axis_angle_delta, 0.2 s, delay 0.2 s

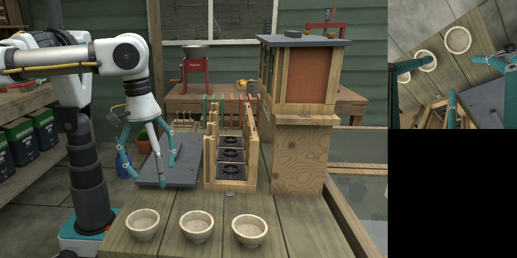R 450 -474 157, 12 0 -99, -47 88 -6, 93, tips 0 -53 200, 46 27 200, -46 26 200. Base. Camera 607 -1057 500, -10 93 -36, 100 9 -2

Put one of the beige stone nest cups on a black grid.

position: -3.2 -4.0 -7.2; rotation: -0.35 0.94 -0.03 0.7; gripper: 9.3; thumb: 0.0 0.0 0.0; index: 0.0 0.0 0.0; middle: 0.0 0.0 0.0
base: 0.0 0.0 0.0
